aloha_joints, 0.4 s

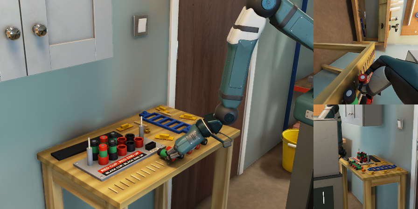R joints 44 48 126 -48 -61, 421 -382 27, -3 -70 -71, 100 0 -4, 11, tips 15 27 124, 15 63 125, 7 44 69. Torso joints 657. Base. Camera 1281 301 628, -70 -62 -35, -66 75 2
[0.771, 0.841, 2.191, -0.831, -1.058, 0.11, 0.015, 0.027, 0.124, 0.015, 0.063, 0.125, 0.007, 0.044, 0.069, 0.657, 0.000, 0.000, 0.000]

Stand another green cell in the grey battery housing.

[0.813, 0.727, 2.137, -0.665, -0.637, 0.00, 0.016, 0.042, 0.120, 0.017, 0.049, 0.121, 0.007, 0.044, 0.066, 0.657, 0.000, 0.000, 0.000]
